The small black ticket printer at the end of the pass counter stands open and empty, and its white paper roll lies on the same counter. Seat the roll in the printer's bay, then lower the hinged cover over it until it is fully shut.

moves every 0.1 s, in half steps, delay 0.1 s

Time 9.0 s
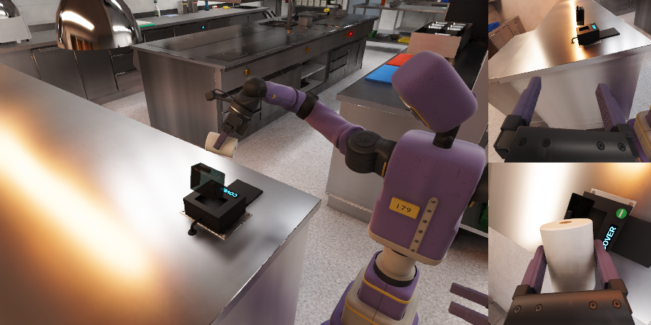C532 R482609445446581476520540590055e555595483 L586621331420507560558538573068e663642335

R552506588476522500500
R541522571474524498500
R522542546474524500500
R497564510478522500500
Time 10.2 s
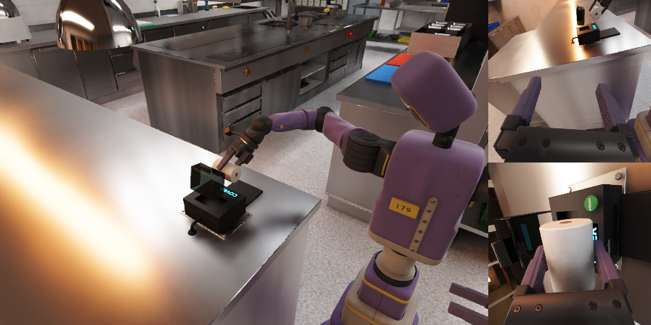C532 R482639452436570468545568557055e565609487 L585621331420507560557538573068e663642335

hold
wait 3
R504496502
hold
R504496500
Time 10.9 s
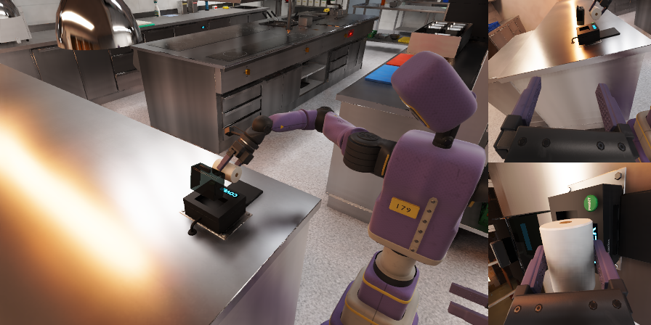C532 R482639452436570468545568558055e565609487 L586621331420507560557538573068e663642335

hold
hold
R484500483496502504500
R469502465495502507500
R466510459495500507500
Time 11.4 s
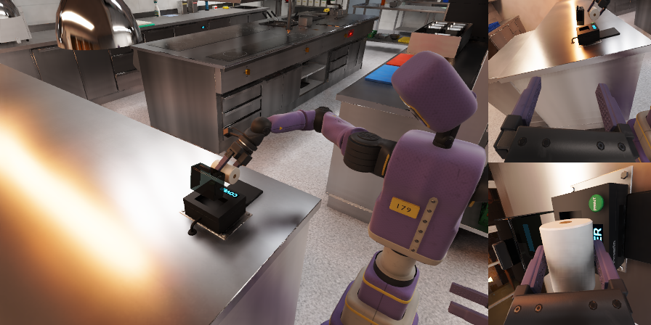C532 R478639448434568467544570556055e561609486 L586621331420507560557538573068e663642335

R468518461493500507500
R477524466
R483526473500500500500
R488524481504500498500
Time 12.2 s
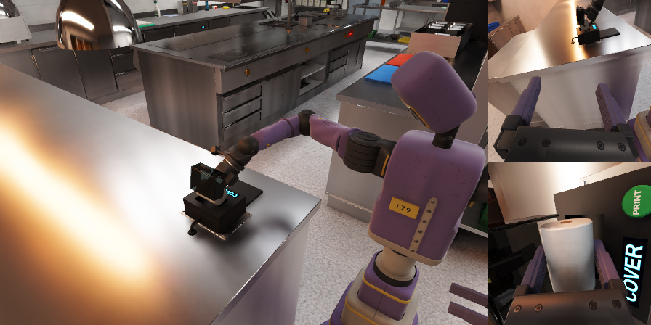C532 R470650438435569468545568558055e549609481 L586621331420507560557538573068e663642335

R499508494506500495500
hold
hold
hold
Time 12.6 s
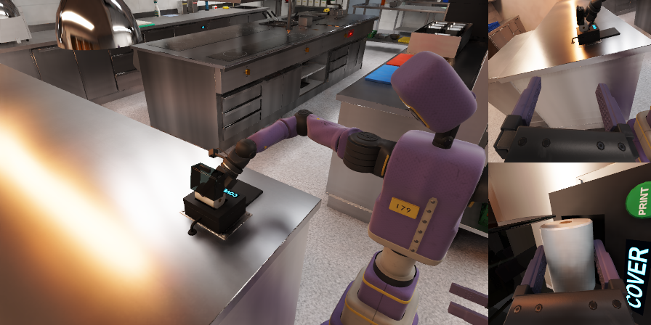C532 R469651437437572470546566559055e547609480 L586621331420507560557538573068e663642335

hold
hold
R502498500500500500510
R502498500500500500504
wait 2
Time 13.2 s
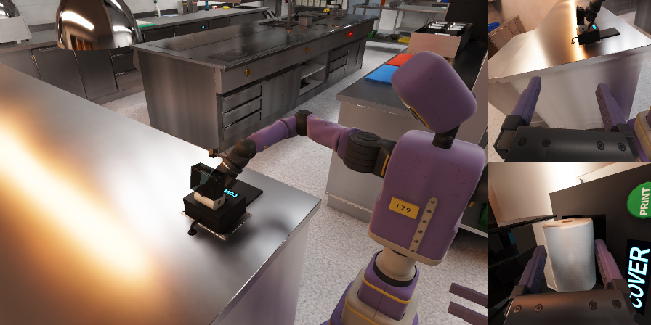C532 R469651437437572470547565559058e547609480 L585621331420507560557538573068e663642335

R506492503
R511484509498500504500
R518472518496500504500
R527458528496500504500
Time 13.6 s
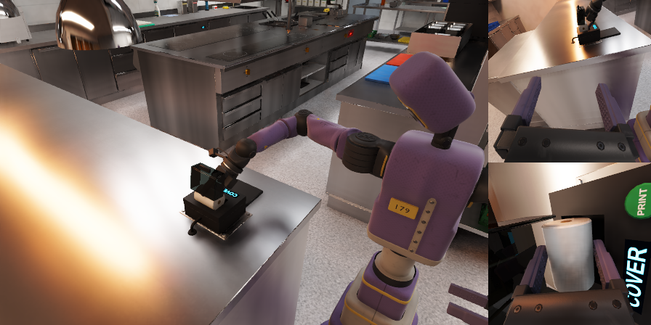C532 R470650438437571469546566559056e550609481 L585621331420507560557538573068e663642335

R538446537496500502500
R540446537498498498500
R533450529499496494500e523500508
R526458520499494494500
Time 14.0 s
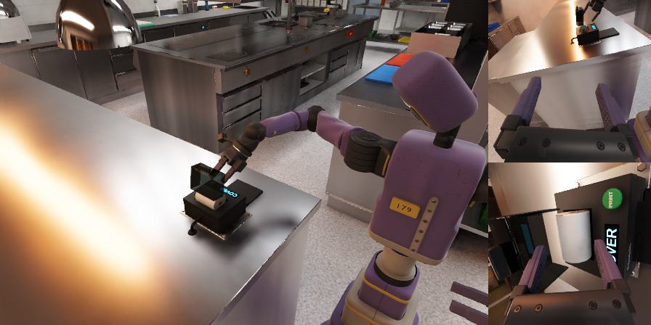C532 R478639446438572468546566559059e558608485 L586621332420507560557538573068e663642335

R519468512500496496500
R513484507
hold
hold
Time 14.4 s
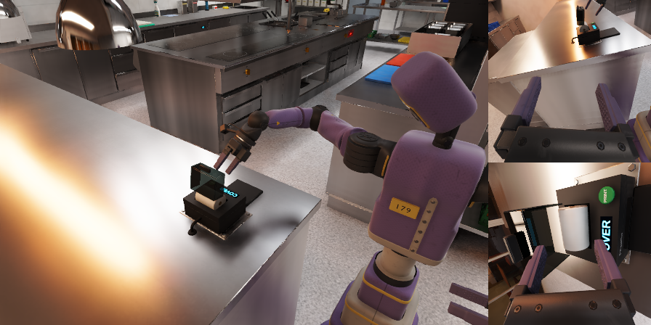C532 R480635448440573467546566560059e560607486 L586621331420507560557538573068e663642335

R502498500
R502480500500498498460
R500448498501498494460
R493426491505498491460
R482416480507496489460
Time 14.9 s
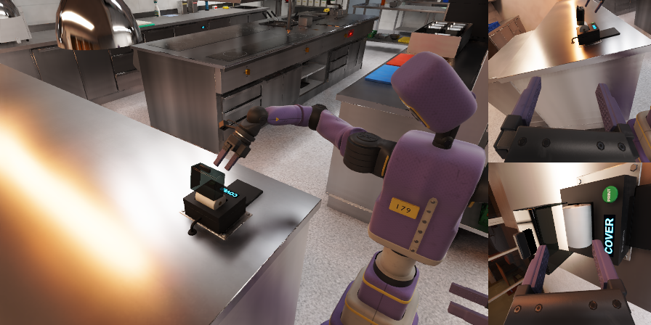C532 R480627447443575467548563561039e556604484 L586621331420507560557538573068e663642335

R468432461507496489468
R454462440505498491500
R447490431505498493500
R447512431504500496500
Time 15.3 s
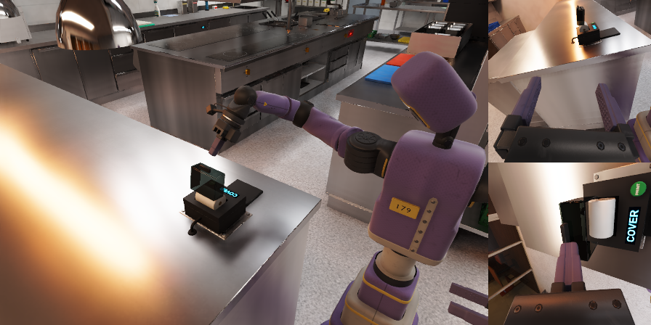C532 R473616439449580469551557565000e543600477 L585621331420507559557538573068e663642335

R461532447504500498500
R481550474
R504548502502500500500
R524528526
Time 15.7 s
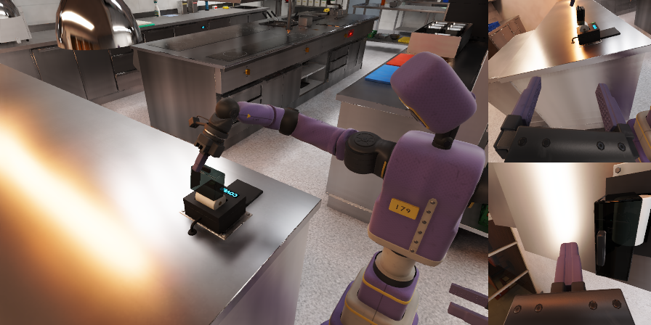C532 R464624427452583471552553567000e534601469 L585621331420507560557538573068e663642335

R534516537498500502500e531498531
R534516539496500502500
R532526537496500502500
R529534533496500502500
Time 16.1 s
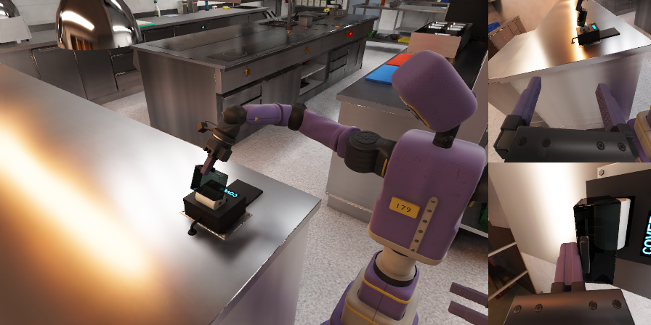C532 R470629436451582470551555566000e544600477 L586621331420507560557538573068e663642335

R524538526496500502500
R520540520498500502500
R515540515
R511536509
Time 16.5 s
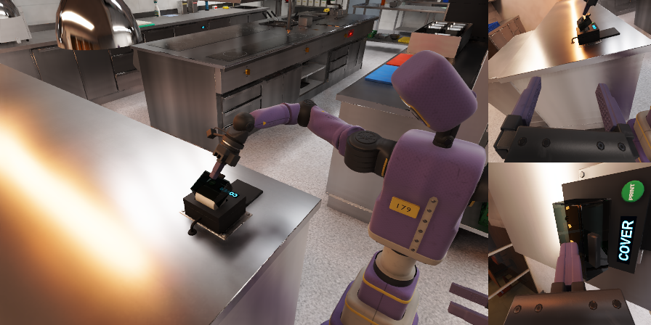C532 R474637441450580468550557565000e549601481 L586621331420507560557538573068e663642335

R507528505
R504518502
R504514502
hold
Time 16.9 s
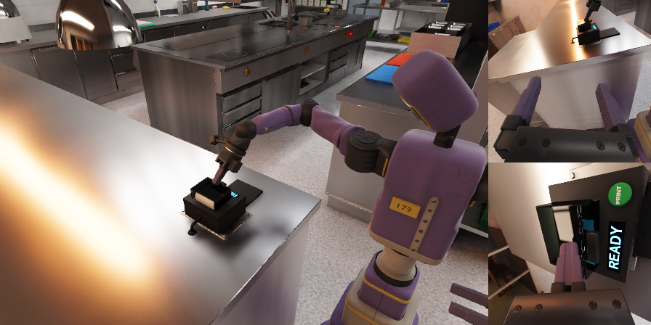C532 R475643442449579468550558564000e550601481 L586621331420507560557538573068e663642335

hold
R504514502
R504518502
R502520502
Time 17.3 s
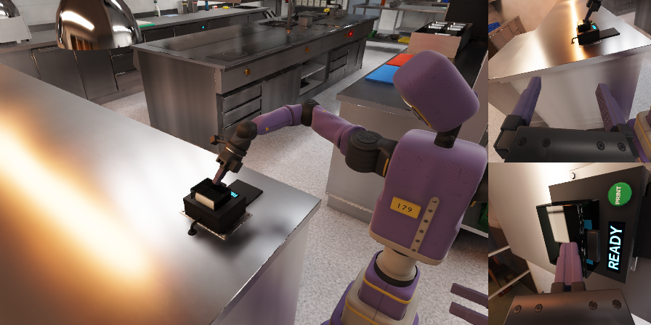C532 R475643442448579468550559564000e550601481 L586621331420507560557538573068e663642335

hold
hold
R509470509502500496540
R516428519502500496540e515496507
R529408533498500500540
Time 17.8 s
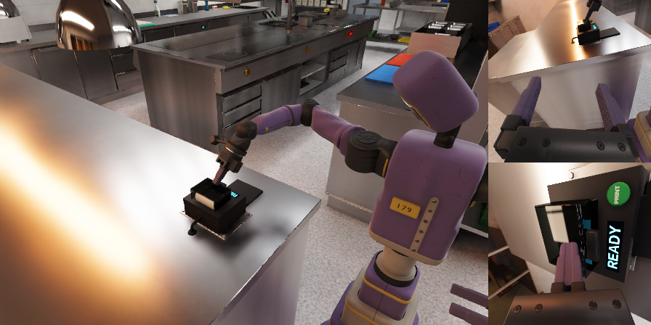C532 R476641442449580468550557564000e551600482 L586621331420507560557538573068e663642335

R540414543498500502540
R540428541498500502540
R531446535
R518470520
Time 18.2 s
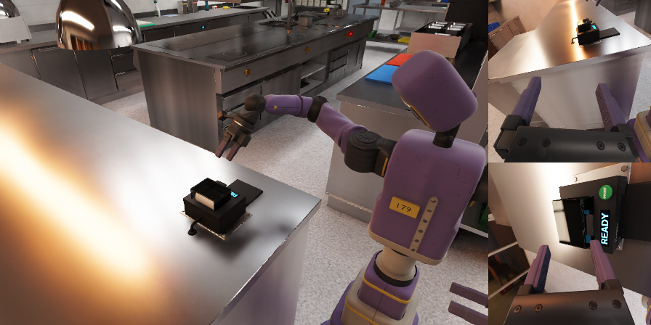C532 R483623451448579467550559564057e558599485 L586621331420507560557538573068e663642335

hold
hold
hold
hold
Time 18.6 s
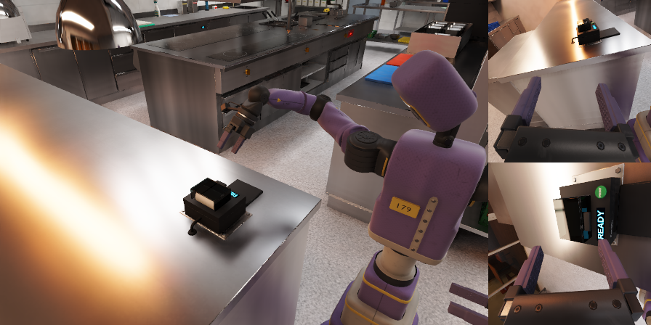C532 R484620453449579467550559564068e560598485 L585621331420507560557538573068e663642335

hold
hold
hold
hold
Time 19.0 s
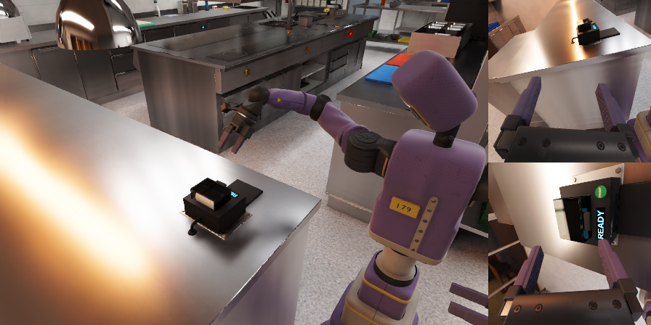C532 R484620453449579467550559564068e560598485 L586621331420507560557538573068e663642335

hold
hold
hold
hold
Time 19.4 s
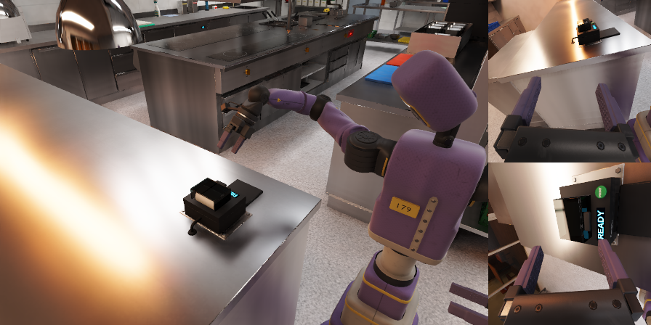C532 R484620453449579467550559564068e560598485 L586621331420507560557538573068e663642335

done
